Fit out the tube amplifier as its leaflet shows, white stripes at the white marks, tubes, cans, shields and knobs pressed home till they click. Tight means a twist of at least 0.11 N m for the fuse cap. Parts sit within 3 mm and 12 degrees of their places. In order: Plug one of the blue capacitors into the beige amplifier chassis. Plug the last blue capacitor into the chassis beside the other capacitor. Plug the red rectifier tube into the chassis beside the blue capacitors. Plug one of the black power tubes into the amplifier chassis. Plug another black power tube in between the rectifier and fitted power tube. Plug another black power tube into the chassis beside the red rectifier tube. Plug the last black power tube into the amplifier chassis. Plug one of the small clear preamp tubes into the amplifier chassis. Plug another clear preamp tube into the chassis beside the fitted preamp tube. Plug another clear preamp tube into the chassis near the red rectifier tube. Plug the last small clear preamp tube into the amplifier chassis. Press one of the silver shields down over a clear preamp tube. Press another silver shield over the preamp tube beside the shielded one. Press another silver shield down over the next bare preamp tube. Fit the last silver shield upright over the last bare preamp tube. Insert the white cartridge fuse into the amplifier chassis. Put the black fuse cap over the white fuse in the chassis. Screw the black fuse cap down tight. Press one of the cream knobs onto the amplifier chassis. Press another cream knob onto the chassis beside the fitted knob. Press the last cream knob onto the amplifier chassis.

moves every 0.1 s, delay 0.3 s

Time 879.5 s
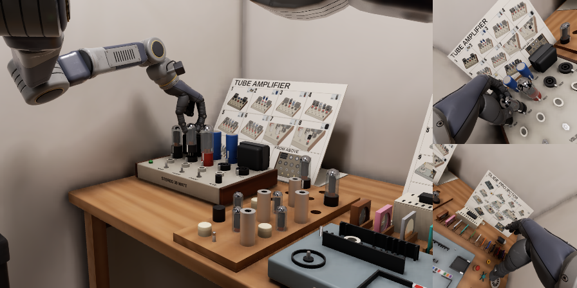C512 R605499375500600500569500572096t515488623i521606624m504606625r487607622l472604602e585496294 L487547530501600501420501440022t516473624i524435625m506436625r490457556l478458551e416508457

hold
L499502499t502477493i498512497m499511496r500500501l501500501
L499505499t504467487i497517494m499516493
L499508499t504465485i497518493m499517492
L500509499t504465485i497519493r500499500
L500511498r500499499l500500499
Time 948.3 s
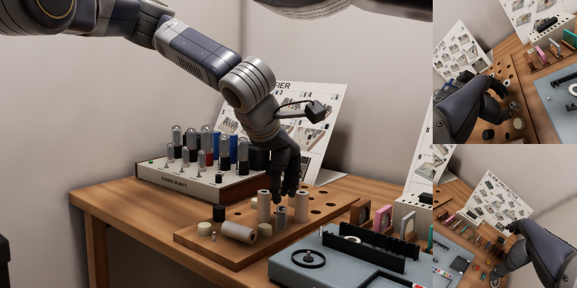C512 R605499375500600500569500572096t515488623i521606624m504606625r487607622l472604602e585495294 L535561431500600500444500417030t515475625i524431626m506430626r490460566l479461559e470481462

L499511499
L499505500
hold
hold
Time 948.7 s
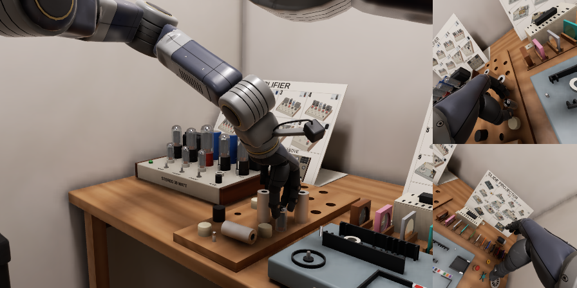C512 R605499375500600500569500572096t515488623i521606624m504606625r487607622l472604602e585495294 L535568432500600500444500417030t515475625i524431626m506430626r490460566l479461559e471485461

Lt500495500i500506500m500505500
Lt500494500i500507500m500506500
Li500507500m500506500
Lt500495499i500508499m500506499
Lt500495499i500507499m500506499
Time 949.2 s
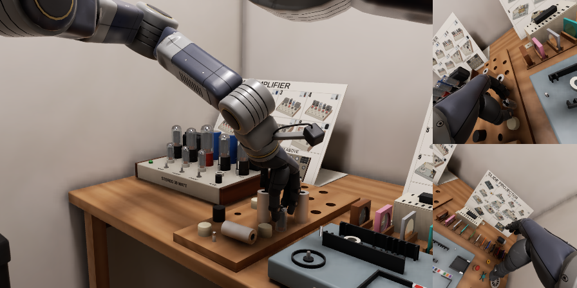C512 R605499375500600500569500572096t515488623i521606624m504606625r487607622l472604602e585495294 L535568432500600500444500417025t515473625i524434626m506432626r490460566l479461559e471485461

Lt501500500i500502500m500506500
Lt501499500i500502499m500501500
Lt501494499i499504499m500501499
Lt501488497i499506498m500502498r500500497l500500498
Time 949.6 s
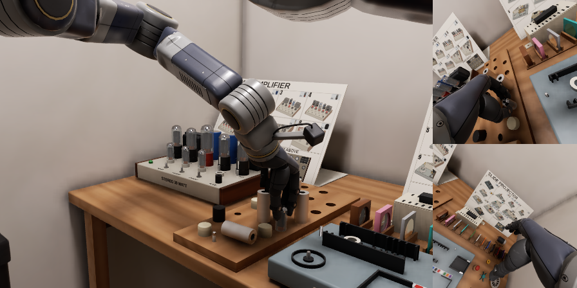C512 R605499375500600500569500572096t515488623i521606624m504606625r487607622l472604602e585495294 L535568432500600500444500417015t514470625i524440626m506439625r490460566l479461559e471485461

Lt501490497i499505498l501500497
Lt501490497i499506498m500504498r500500497
Li499507498r500500497l501499497
L499497500
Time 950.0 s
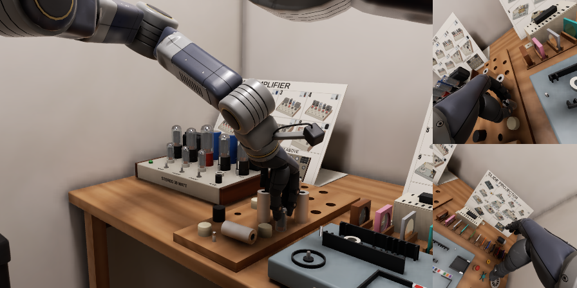C512 R605499375500600500569500572096t515488623i521606624m504606625r487607622l472604602e585495294 L535568432500600500444500417014t515469625i524441626m506440625r490460564l479461558e471485461

L499492500t501490498r500500497l500500498
L498486500r500500497l500500498
L498476500l500500498e497485502
L498467501t501489497r500499497l500499498e495479503
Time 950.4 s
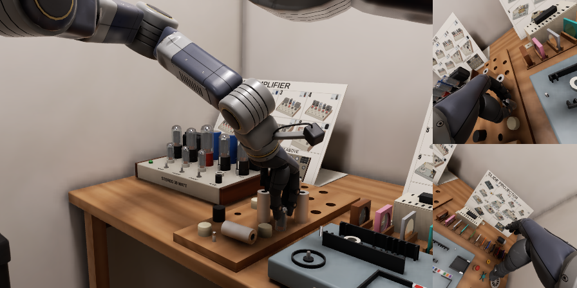C512 R605499375500600500569500572096t515488623i521606624m504606625r487607622l472604602e585495294 L536567432500600500444500417014t515469624i525441626m506440625r490460561l479460555e471484461

Re500500500 L496465506500497500500e491478504
L492467514500493500500e486480505
L487473526500489500500t502489497r500499499l500499499e481484505
L483481535500485500500t502488497i498507498m500505499e475488507
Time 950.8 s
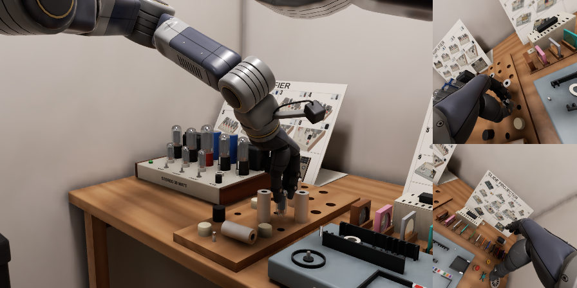C512 R605499375500600500569500572096t515488623i521606624m504606625r487607622l472604602e585495294 L535555432500600500445500416014t514469625i525441626m506440625r490459558l479460552e468476463

L481490538500483500500r500499499l500499499e476493506
L482496536500483500500r499499499e479497505
L483498534500483500500m499505498e483500503
L483499533500483500500e486500502
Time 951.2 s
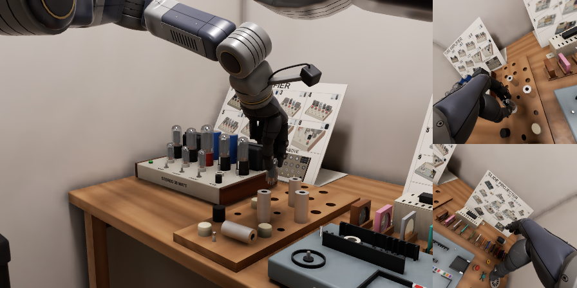C512 R605499375500600500569500572096t515488623i521606624m504606625r487607622l472604602e585495294 L530545445500600500462500407013t514469625i525441626m507440625r490458557l478459551e458471465

L484499532500483500500e487500502
L484500532500483500500e490500501
L483500533500483500500
L483499534501483501500
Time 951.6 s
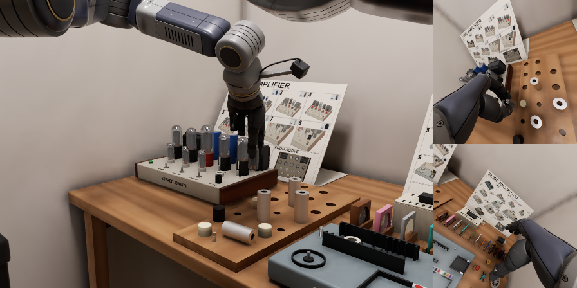C512 R605499375500600500569500572096t515488623i521606624m504606625r487607622l472604602e585495294 L522544460500600500488500401013t514469625i524441626m506440626r490458556l478458551e451470467

L483499535501483501500
L482500536500483500500e490503501
L481503537500484500500e491503501
L482507535501486500500e495505500
